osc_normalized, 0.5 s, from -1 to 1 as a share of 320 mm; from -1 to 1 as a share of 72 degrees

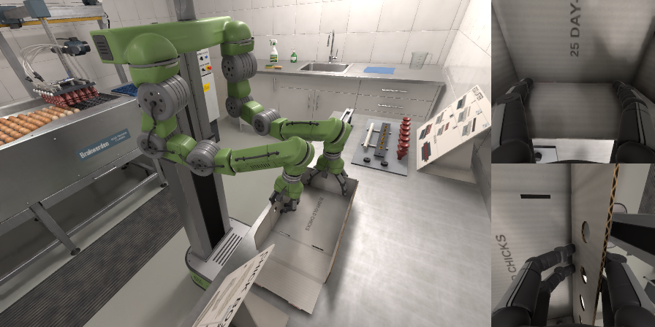R 414 -81 26, -15 0 -99, -99 -2 15, 0, tips 18 -2 144, 18 11 145, -18 11 145, -18 -3 144. L 516 112 30, 0 13 -99, -100 0 0, 123, tips 17 69 148, 18 -70 148, -18 -73 147, -18 76 146. Base. Camera 634 -604 623, -47 67 -57, 84 53 -8

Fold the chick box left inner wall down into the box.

[-0.001, 0.002, 0.014, -0.002, -0.035, -0.015, 0.88, 0.000, -0.043, 0.014, 0.000, 0.057, 0.018, 0.000, 0.058, 0.018, 0.000, -0.057, 0.021, -0.003, 0.061, -0.022, -0.091, 0.004, 0.003, -1.00, 0.001, 0.016, -0.005, 0.000, -0.012, -0.006, 0.000, -0.004, -0.003, 0.000, -0.004, 0.003, 0.000, 0.000, 0.000]
